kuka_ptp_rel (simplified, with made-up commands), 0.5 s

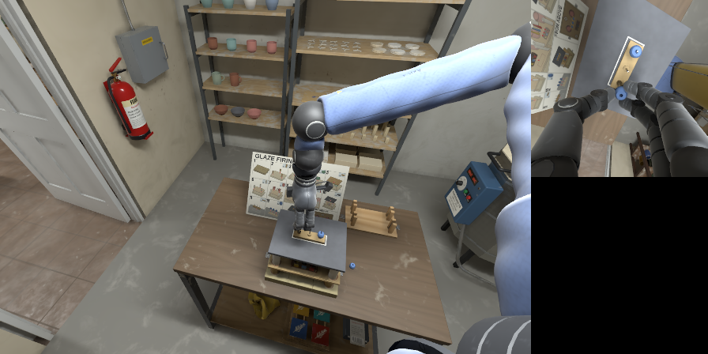R joints 106 48 -119 130 -71 -1 -2, 561 -253 273, -3 -1 -100, -99 16 3, 7, tips 0 -17 176, 15 15 178, -15 10 177. Torso joints 905. Base. Camera 137 -28 906, 71 -18 -68, -25 -97 0

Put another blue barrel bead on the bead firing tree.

PTP_REL {A1 -0.51, A2 -0.76, A3 -0.25, A4 0.11, A5 -0.27, A6 -1.33, A7 0.86}
GRIP(0.0)
